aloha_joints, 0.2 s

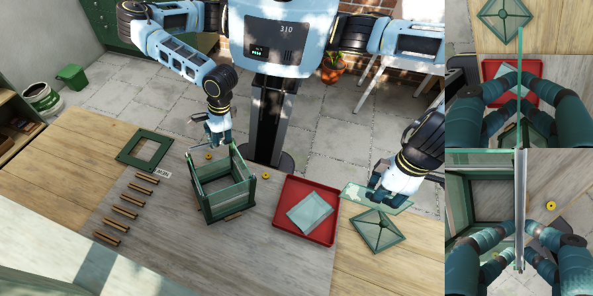R joints 109 30 -107 110 -82 82 34, 428 -81 220, 7 -8 -99, -73 -69 0, 4, tips 19 -9 131, 19 11 131, -19 11 131, -19 -10 131. L joints 125 63 -124 94 -75 87 24, 486 362 260, 0 0 -100, 100 -4 0, 0, tips 19 6 131, 19 -6 131, -19 -6 130, -19 6 130. Torso joints 773. Camera 846 125 810, -54 -25 -80, -35 93 -5
[2.179, 1.105, -2.160, 1.645, -1.315, 1.515, 0.415, 0.00, 0.019, 0.006, 0.131, 0.019, -0.006, 0.131, -0.019, -0.006, 0.130, -0.019, 0.006, 0.130, 1.905, 0.518, -1.863, 1.915, -1.429, 1.423, 0.588, 0.04, 0.019, -0.009, 0.131, 0.019, 0.011, 0.131, -0.019, 0.011, 0.131, -0.019, -0.010, 0.131, 0.773]

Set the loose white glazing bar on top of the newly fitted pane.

[2.179, 1.105, -2.160, 1.645, -1.315, 1.515, 0.415, 0.00, 0.019, -0.016, 0.119, 0.020, 0.031, 0.101, -0.018, 0.027, 0.105, -0.018, -0.028, 0.103, 1.894, 0.511, -1.874, 1.917, -1.449, 1.411, 0.590, 0.00, 0.019, 0.007, 0.123, 0.019, -0.014, 0.118, -0.019, -0.012, 0.118, -0.019, 0.012, 0.119, 0.773]
